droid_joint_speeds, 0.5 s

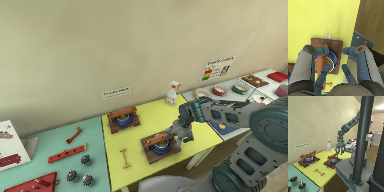R joints 60 -89 0 137 0 42 -135, 370 -20 868, 1 0 -100, -96 27 -1, 62, tips 0 -42 158, 40 0 158, 0 39 157, -40 0 158. Torso joints 542. Base. Camera 24 166 1520, 74 3 -68, 4 -100 0

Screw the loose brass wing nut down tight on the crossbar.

[-0.18, 0.01, 0.11, -0.13, 0.00, 0.02, 0.17, 0.63, 0.000, 0.000, 0.000, 0.000, 0.000, 0.000, 0.000, 0.000, 0.000, 0.000, 0.000, 0.000, 0.000, 0.000, 0.000, 0.000]
